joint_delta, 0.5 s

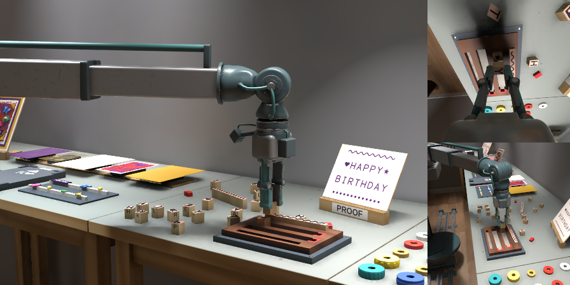R joints 62 89 243 243 0 -89 -147, 492 -836 77, 0 0 -100, 100 -8 0, 21. Torso joints 635. Base. Camera -551 -1499 381, 78 61 -15, 61 -79 0

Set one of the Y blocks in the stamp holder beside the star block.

R502491504504499510454490
